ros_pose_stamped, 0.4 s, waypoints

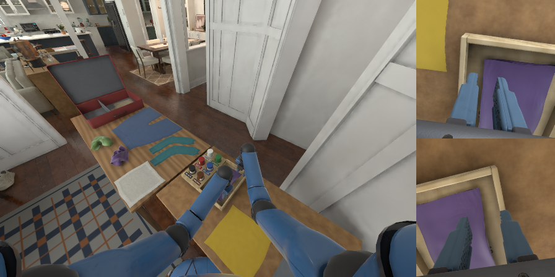R 597 -249 87, 0 -1 -100, -71 -70 0, 38. L 455 -105 86, 0 0 -100, 71 70 0, 22. Base. Camera 103 -20 876, 72 -2 -69, -4 -100 -1
right_pose: {position: {x: 0.5969, y: -0.2485, z: 0.0866}, orientation: {x: 0.922, y: -0.387, z: 0.002, w: 0.002}}
right_gripper: {position: 0.0376}
left_pose: {position: {x: 0.4548, y: -0.1052, z: 0.0863}, orientation: {x: -0.388, y: -0.922, z: 0.000, w: 0.001}}
left_gripper: {position: 0.0223}
base: {forward: 0.0000, left: 0.0000, turn_left: 0.000}

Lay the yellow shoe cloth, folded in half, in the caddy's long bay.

right_pose: {position: {x: 0.4793, y: -0.2711, z: 0.0839}, orientation: {x: 0.813, y: -0.583, z: 0.000, w: 0.000}}
right_gripper: {position: 0.0503}
left_pose: {position: {x: 0.4127, y: -0.0809, z: 0.0848}, orientation: {x: -0.582, y: -0.813, z: 0.000, w: 0.002}}
left_gripper: {position: 0.0503}
base: {forward: 0.0001, left: 0.0001, turn_left: 0.000}
